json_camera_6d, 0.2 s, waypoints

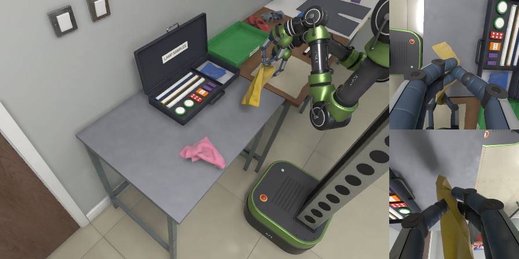R 370 -269 1239, -31 83 47, 79 50 -35, 0, tips 0 -6 147, 12 5 148, -12 5 147. L 298 -285 1064, -33 67 67, -76 -61 23, 0, tips 0 5 145, 12 -4 147, -12 -5 148. Base. Camera 1761, 5 -63 -77
{"right": {"position": [0.370, -0.269, 1.239], "rotation": [0.524, -0.263, 0.810, 0.793, 0.496, -0.353], "gripper": 0.000, "thumb": [0.000, -0.006, 0.147], "index": [0.012, 0.005, 0.148], "middle": [-0.012, 0.005, 0.147]}, "left": {"position": [0.298, -0.285, 1.064], "rotation": [-0.557, 0.434, -0.708, -0.762, -0.605, 0.229], "gripper": 0.000, "thumb": [0.000, 0.005, 0.145], "index": [0.012, -0.004, 0.147], "middle": [-0.012, -0.005, 0.148]}, "base": [0.000, 0.000, 0.000]}

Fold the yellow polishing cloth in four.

{"right": {"position": [0.400, -0.296, 1.231], "rotation": [0.579, -0.368, 0.727, 0.783, 0.501, -0.370], "gripper": 0.000, "thumb": [0.000, 0.007, 0.140], "index": [0.012, -0.008, 0.143], "middle": [-0.012, -0.005, 0.143]}, "left": {"position": [0.306, -0.268, 1.072], "rotation": [-0.592, 0.498, -0.634, -0.777, -0.562, 0.285], "gripper": 0.000, "thumb": [0.000, -0.006, 0.140], "index": [0.012, 0.006, 0.143], "middle": [-0.012, 0.006, 0.143]}, "base": [0.000, 0.000, 0.000]}
